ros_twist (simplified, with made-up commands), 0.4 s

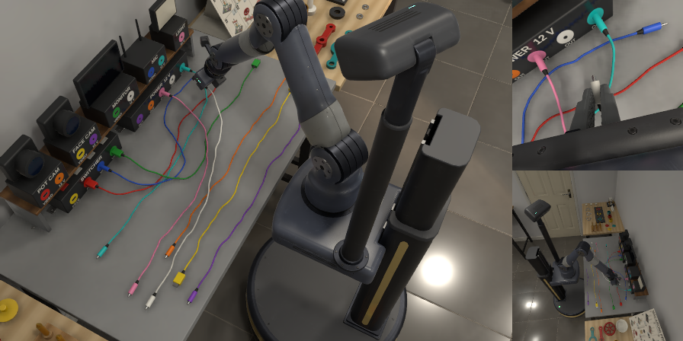R 574 -181 71, 48 -14 -87, -28 -96 0, 11. Base. Camera -123 783 1320, 26 -50 -83, -88 -47 0

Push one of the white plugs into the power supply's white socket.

twist: {linear: {x: 0.132, y: 0.003, z: -0.057}, angular: {x: 0.00, y: 0.01, z: 0.58}}
gripper: {position: 0.000}
cmd_vel: {linear: {x: 0.000, y: 0.000}, angular: {z: 0.000}}
